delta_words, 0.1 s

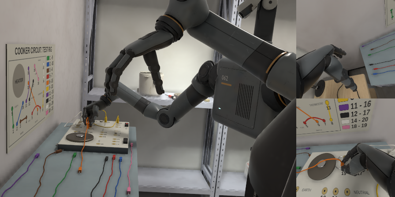R -262 395 1433, -1 76 -65, -97 15 19, 0, tips 17 37 124, 24 58 125, 6 45 63, -14 43 56. L -20 96 665, 0 100 0, 93 0 36, 96, tips 17 13 122, 29 -106 123, 6 -107 125, -18 -107 121. Base. Camera 468, 1 17 99, 100 -8 0

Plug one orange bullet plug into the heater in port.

R down 4 tipaway 0t503510497i499489496m500500500r500500500 L right 0 B500500500
